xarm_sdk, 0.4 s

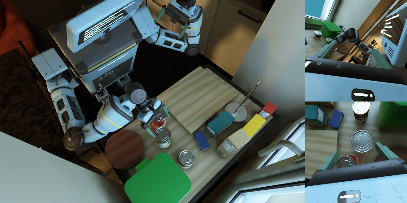R 532 -11 141, 50 14 -86, 28 -96 0, 110. L 289 249 392, 41 -91 -7, -81 -40 42, 110. Camera 776 -198 872, -43 28 -86, 62 78 -6
right.set_servo_cartesian([531.8, -11.1, 141.1, -180.0, -31.2, 16.2])
right.set_gripper_position(850)
left.set_servo_cartesian([289.1, 249.2, 392.2, 99.3, -64.7, 15.7])
left.set_gripper_position(850)

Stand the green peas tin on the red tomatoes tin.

right.set_servo_cartesian([531.4, -28.9, 143.3, -180.0, -31.3, 10.3])
left.set_servo_cartesian([289.1, 249.2, 392.2, 99.4, -64.7, 15.7])
